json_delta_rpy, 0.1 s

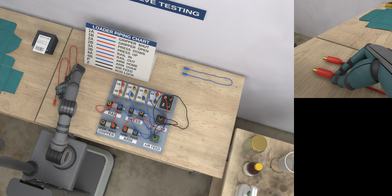R 384 141 3, -70 -15 -69, -22 98 1, 0, tips 14 32 105, 14 46 106, 5 37 62. Base. Camera -28 -501 1957, 28 7 -96, 30 -95 2

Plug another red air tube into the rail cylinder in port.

{"arm": {"thumb": {"thumb_x": -0.2, "thumb_y": 1.8, "thumb_z": 0.2}, "index": {"index_x": 0.2, "index_y": -1.0, "index_z": -0.4}}}
